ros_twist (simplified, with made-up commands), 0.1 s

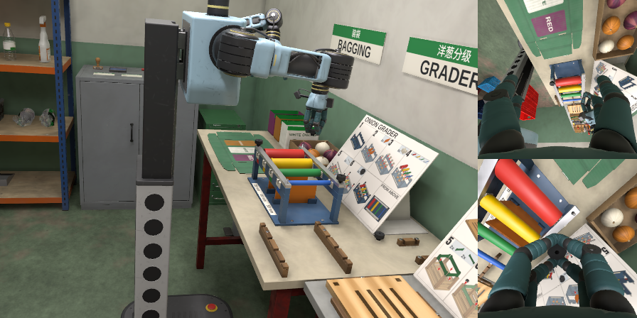R 437 95 218, 0 -1 -100, 69 73 -1, 0, tips 20 -3 130, 19 4 131, -19 3 130, -19 -3 130. L 334 370 360, -8 -38 -92, 98 -21 0, 112, tips 19 66 131, 19 -66 131, -19 -66 131, -19 66 131. Base. Camera -145 -1250 620, 22 91 -35, 98 -20 10

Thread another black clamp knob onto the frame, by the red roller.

right_twist: {linear: {x: -0.018, y: 0.098, z: -0.092}, angular: {x: 0.00, y: 0.00, z: 0.00}}
right_gripper: {position: 0.001}
right_thumb: {thumb_x: 0.000, thumb_y: 0.000, thumb_z: 0.000}
right_index: {index_x: 0.000, index_y: 0.000, index_z: 0.000}
right_middle: {middle_x: 0.000, middle_y: 0.000, middle_z: 0.000}
right_ring: {ring_x: 0.000, ring_y: 0.000, ring_z: 0.000}
left_twist: {linear: {x: 0.000, y: 0.000, z: 0.000}, angular: {x: 0.00, y: 0.00, z: 0.00}}
left_gripper: {position: 0.112}
left_thumb: {thumb_x: 0.000, thumb_y: 0.000, thumb_z: 0.000}
left_index: {index_x: 0.000, index_y: 0.000, index_z: 0.000}
left_middle: {middle_x: 0.000, middle_y: 0.000, middle_z: 0.000}
left_ring: {ring_x: 0.000, ring_y: 0.000, ring_z: 0.000}
cmd_vel: {linear: {x: 0.000, y: 0.000}, angular: {z: 0.00}}
